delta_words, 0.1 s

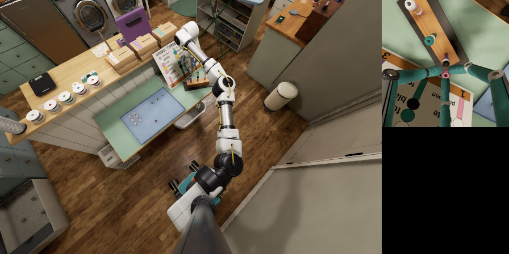R -3 782 755, 0 100 0, -73 0 -68, 11, tips 0 -11 199, 11 6 199, -11 6 199. Base. Camera 952, 0 93 36, 100 0 0

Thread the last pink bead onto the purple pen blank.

R right 1 down 21 tipaway 0 close 11t500505499i493495497m507495497
